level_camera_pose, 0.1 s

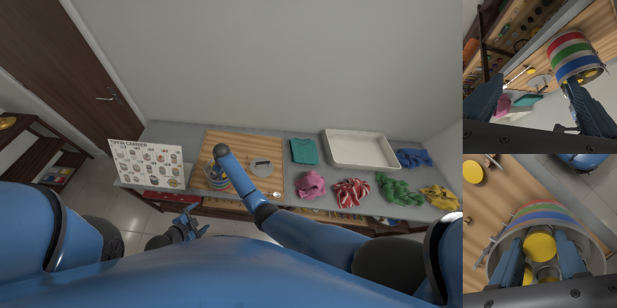R -43 784 382, 0 100 0, -73 0 -69, 42. L -134 700 144, 36 74 57, -47 -38 80, 94. Base. Camera 941, 0 84 55, 100 0 0
R489696345500600500427500431042 L466675286536574557453462580094 B500500500

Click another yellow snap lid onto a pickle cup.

R490699345501600498427500431032 L466675287536574557453462580094
